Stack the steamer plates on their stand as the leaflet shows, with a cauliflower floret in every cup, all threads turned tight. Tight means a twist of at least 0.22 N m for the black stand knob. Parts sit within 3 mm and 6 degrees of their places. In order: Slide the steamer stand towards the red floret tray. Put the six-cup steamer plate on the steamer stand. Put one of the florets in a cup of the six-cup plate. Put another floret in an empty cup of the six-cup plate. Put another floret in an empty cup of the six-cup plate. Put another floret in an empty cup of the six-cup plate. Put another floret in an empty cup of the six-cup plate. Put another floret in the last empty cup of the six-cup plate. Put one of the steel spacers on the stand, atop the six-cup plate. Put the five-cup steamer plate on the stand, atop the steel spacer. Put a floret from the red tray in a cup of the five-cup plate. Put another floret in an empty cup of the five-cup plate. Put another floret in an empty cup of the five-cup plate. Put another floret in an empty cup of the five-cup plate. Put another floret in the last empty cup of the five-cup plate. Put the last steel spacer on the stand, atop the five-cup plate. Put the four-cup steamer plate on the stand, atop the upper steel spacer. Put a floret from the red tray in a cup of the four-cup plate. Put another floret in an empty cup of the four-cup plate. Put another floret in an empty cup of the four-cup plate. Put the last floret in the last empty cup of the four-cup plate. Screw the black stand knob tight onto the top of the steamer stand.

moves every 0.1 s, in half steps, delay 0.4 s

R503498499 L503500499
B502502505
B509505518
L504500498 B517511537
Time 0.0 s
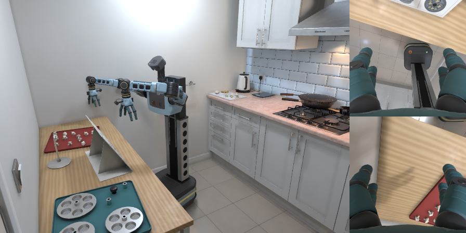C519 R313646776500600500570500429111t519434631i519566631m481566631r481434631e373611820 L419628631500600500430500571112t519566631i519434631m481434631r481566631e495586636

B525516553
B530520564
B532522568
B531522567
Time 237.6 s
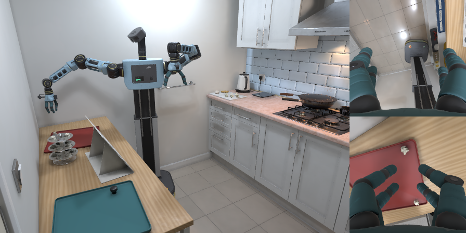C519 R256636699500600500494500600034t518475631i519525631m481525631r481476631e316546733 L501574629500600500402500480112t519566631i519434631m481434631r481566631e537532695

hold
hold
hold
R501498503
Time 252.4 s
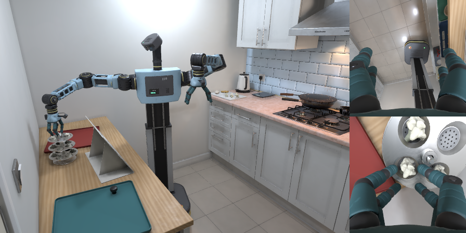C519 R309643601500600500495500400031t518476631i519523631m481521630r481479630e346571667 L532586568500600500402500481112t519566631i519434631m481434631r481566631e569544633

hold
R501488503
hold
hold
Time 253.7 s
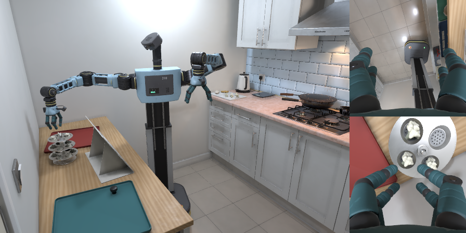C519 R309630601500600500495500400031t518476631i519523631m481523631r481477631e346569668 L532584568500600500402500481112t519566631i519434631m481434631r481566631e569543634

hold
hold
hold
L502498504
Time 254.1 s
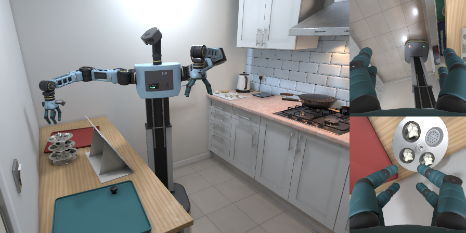C519 R309621601500600500495500400031t518476631i519523631m481523631r481477631e346561668 L532575568500600500402500481112t519566631i519434631m481434631r481566631e569534634

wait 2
B498499500
B491497500
B481494500
B469491501
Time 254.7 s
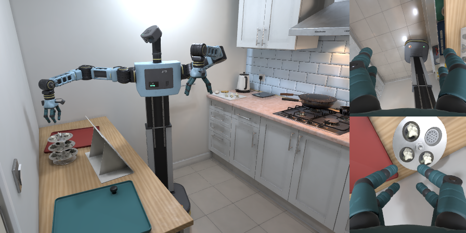C519 R309620601500600500495500400031t518476631i519523631m481523631r481477631e346558668 L532574567500600500402500481112t519566631i519434631m481434631r481566631e569532633

B459487501
B450484501
B442482500
B437481501
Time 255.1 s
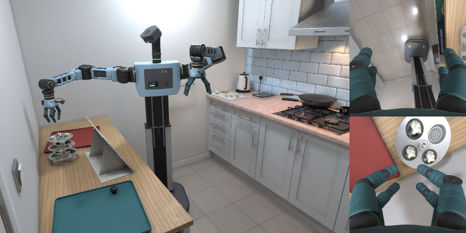C519 R307620604500600500495500400031t518476631i519523631m481523631r481477631e344558672 L530574571500600501402500481112t519566631i519434631m481434631r481566631e568531637

R503500499 B434480501
B433479501
R504498501 B433479501
B436480501
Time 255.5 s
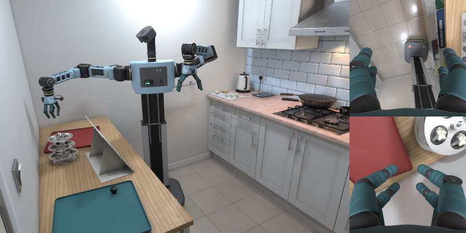C519 R296620625500600500495500400031t518476631i519523631m481523631r481477631e335558690 L519573592500600500402500481112t519566631i519434631m481434631r481566631e559531655

B441482501
B447484501
B455486501
B465489500
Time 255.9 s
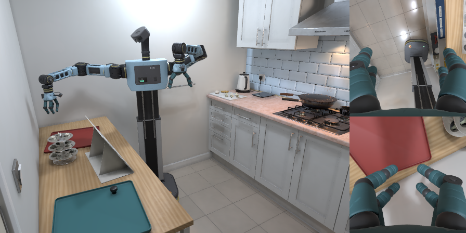C519 R283620649500600500496500400031t518476631i519523631m481523631r481477631e321558714 L506574617500600500402500481112t519566631i519434631m481434631r481566631e545532680

B476493500
B487496500
hold
hold
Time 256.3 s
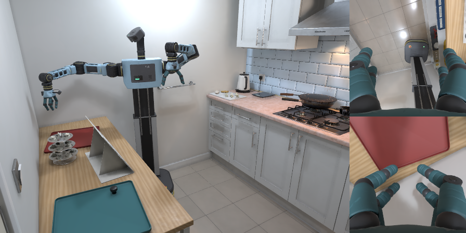C519 R273620669500600499496499400031t518476631i519523631m481523631r481477631e310558734 L496573637500600500402500480112t519566631i519434631m481434631r481566631e534532701

hold
hold
L499496509
hold
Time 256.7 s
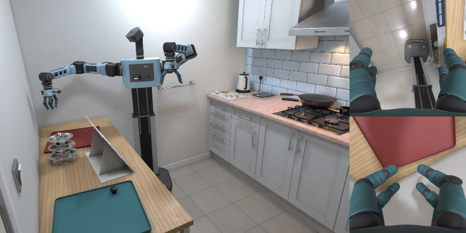C519 R271620673500600500496500400031t518476631i519523631m481523631r481477631e307558740 L494573641500600500402500480112t519566631i519434631m481434631r481566631e531532707

hold
hold
hold
hold
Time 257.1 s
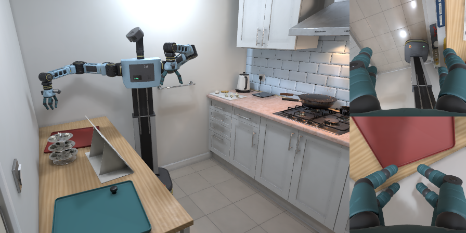C519 R271620672500600500496500400031t518476631i519523631m481523631r481477631e307558740 L494574640500600500402500480112t519566631i519434631m481434631r481566631e531532707

hold
hold
R516510513500486500500t500499500i500502500m500502500r500498500
R533524522500470500500
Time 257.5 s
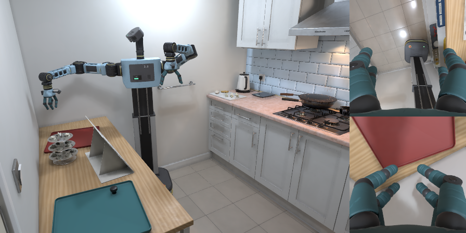C519 R271620672500600500496500400031t518476631i519523631m481523631r481477631e307558740 L494574640500600500402500480112t519566631i519434631m481434631r481566631e531532707

R562546541500446500500
R583564556500424500500
R603578569500408500500e520496574
R613586576500398500500e523500573
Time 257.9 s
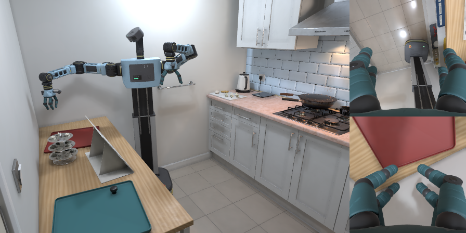C519 R271621673500600500499500400032t518476631i519524631m481524631r481476631e307558740 L494574641500600500402500480112t519566631i519434631m481434631r481566631e531532707

R618592579499394497500e525498567
R619594577499390497500e525494560
R621594578501390498500e522492546
R621592578501390498500
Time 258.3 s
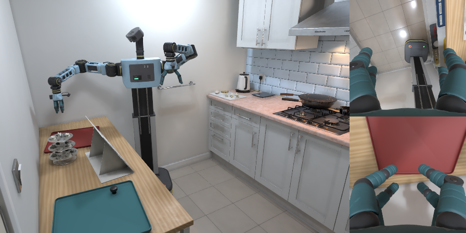C519 R283631681499600500537501407033t518475631i519525631m481525631r481475631e309557749 L494574641500600500402500480112t519566631i519434631m481434631r481566631e531532707

R620592580501392498500
R618590579501392498500
R615588577501394498500e490478472
R611582572499400497500e483484457
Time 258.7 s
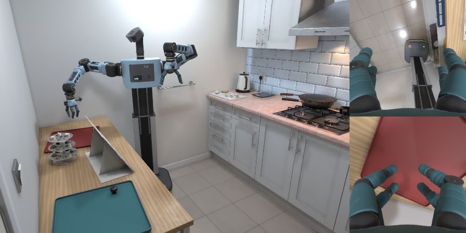C519 R301646692499600500582501443033t518475631i519525631m481525631r481475631e313556759 L494574641500600500402500480112t519566631i519434631m481434631r481566631e531532707

R591568561499418497500
R571552548499438497500
R545530530501462498500
hold
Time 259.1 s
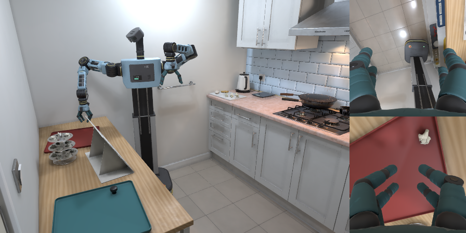C519 R319661704498600500600502498033t518475631i519525631m481525631r481475631e314553760 L494574641500600500402500480112t519566631i519434631m481434631r481566631e531532707

hold
hold
hold
hold
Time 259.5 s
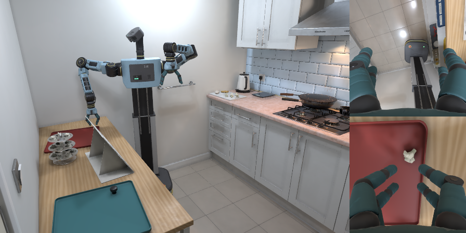C519 R330669711500600499595501531033t518475631i519525631m481525631r481475631e311553754 L494574641500600500402500480112t519566631i519434631m481434631r481566631e531532707

hold
R501500503
R499500502
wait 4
R501522503500510500500
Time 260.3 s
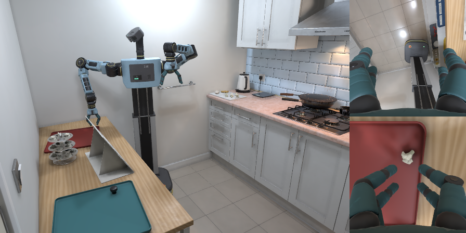C519 R330669711500600500595500532033t518475631i519525631m481525631r481475631e311553753 L494574641500600500402500480112t519566631i519434631m481434631r481566631e531532707

R498544503500520500500e487530469
R498562503e480536451
R498564503500512500500t500505500i500494500m500494500r500506500e480534433
R499546502t500502500i500498500m500498500r500502500
R501526503t500504499i500493498m500493498r500508498
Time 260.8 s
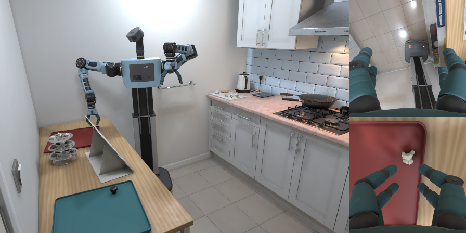C519 R330671711500600500595500530033t518475631i519525631m481525631r481475631e311554753 L494574641500600500402500480112t519566631i519434631m481434631r481566631e531532707

Rt500504500i500495500m500495500r500505500
hold
Rt500503501i500497501m500497501r500503501
Rt500499500i500501500m500496500r500504500
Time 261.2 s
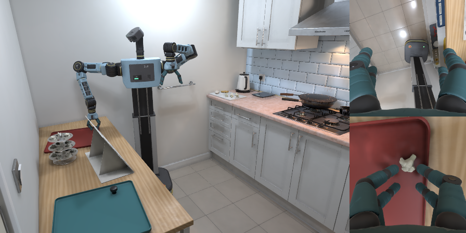C519 R330680711500600500597500523028t518478631i519522631m481522631r481478631e308559745 L494574640500600500402500480112t519566631i519434631m481434631r481566631e531532707

R502500501t500502499i500496499m500497499r500503499
Rt500506498i500491497m500493497r500507497
Ri500490497m500493497r500507497
R502496501t500507499i500490497m500493498r500507498
